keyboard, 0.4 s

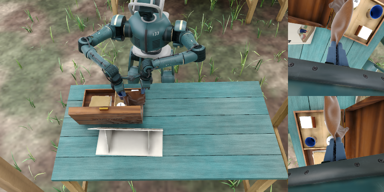R -181 1311 950, 22 97 -4, 18 -8 -98, 3. L -66 1312 965, -18 98 -12, -17 9 98, 3. Base. Camera 1558, -4 82 58, 100 4 0

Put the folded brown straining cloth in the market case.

R> x3 B -5 -57 -3.8
